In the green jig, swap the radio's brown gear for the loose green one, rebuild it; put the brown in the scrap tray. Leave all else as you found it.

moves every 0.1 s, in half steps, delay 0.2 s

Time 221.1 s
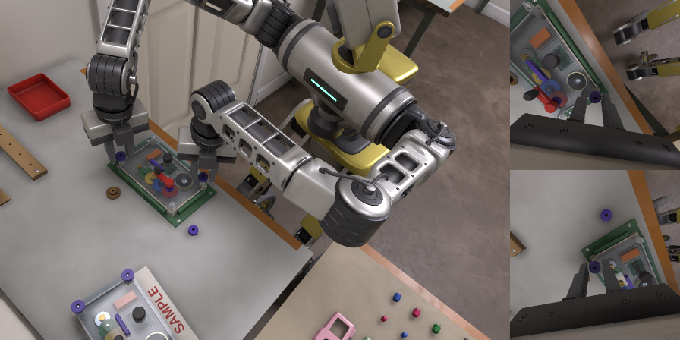C552 R461671381501600500580500560026e469601451 L505671373500600500599500514025e559615326

R500500500500380500500 L500500500500380500500
R498500501498380501500 L500500500500380500500
R500500500500380500500e496510505 L500500500500380500500
R500500500500380500500 L500500500500380500500
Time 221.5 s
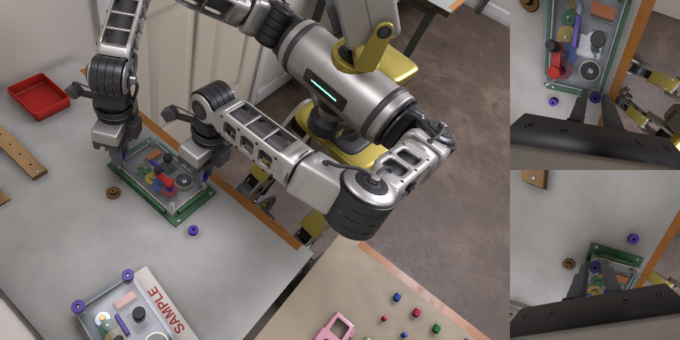C552 R461671381500600500505499600026e467605452 L505671373500600500553500585025e560611326

R500500500500380500500 L500500500500380500500
R500502500500380500500 L500500500500380500500
R500500500500380500500e498508501 L500500500500380500500
R500500500500380500500 L500500500500380500500e502472512
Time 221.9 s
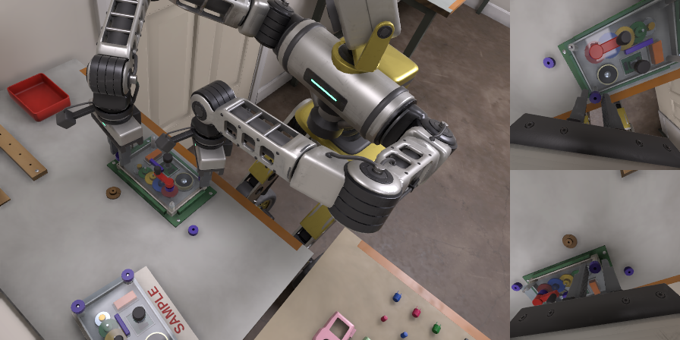C552 R461671381500600500425500567026e466608452 L505671373500600500467500594025e560607328

R500498500500380500500 L500500500500380500500
R500500500500380500500 L500500500500378500500
R500502500500380500500 L500500500500378500500
R500500500500388500474 L500500500500388500475
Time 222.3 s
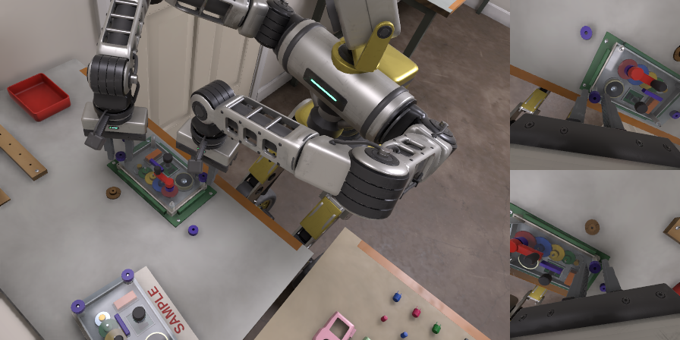C552 R461671381500600500401500484026e465610452 L505671373500600500406500533025e561601330

R500500500500428500500 L500500500500430500500
hold
R500500500500496500500 L499500498500496500500
R500500500500508500500 L499500498500508500500
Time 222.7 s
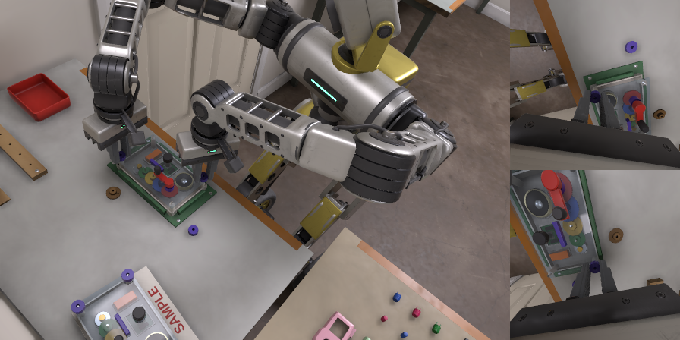C552 R461671381500600500439500421018e464613453 L505671373500600500408500460018e561597332

R500500500500550500500e503490501 L500500500500550500500
R500500500500594500500 L500500500500594500500
R499500498500616500500 L499500498500616500500
R500500500500620500500 L499500498500620500500
